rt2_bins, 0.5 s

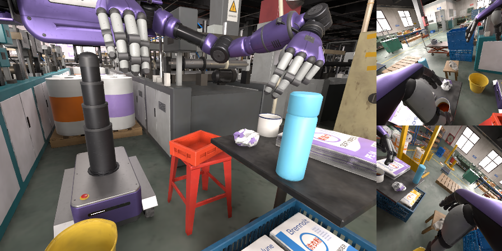R 651 129 983, 0 0 -100, 100 0 0, 168, tips 26 -18 216, 37 182 218, 7 183 219, -22 184 213, -49 181 180. L 795 628 908, -28 -27 -92, -69 72 0, 109, tips 26 -14 218, 41 -149 219, 11 -150 219, -17 -70 116, -37 -69 104. Camera 1311 -7 993, -84 44 -31, 45 89 2

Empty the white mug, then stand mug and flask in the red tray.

0 128 128 128 128 128 128 0 128 128 128 128 128 128 128 128 128 128 128 128 128 128 128 133 126 101 126 130 120 89 128 128 128 128 128 128 128 128 128 128 128 128 128 128 128
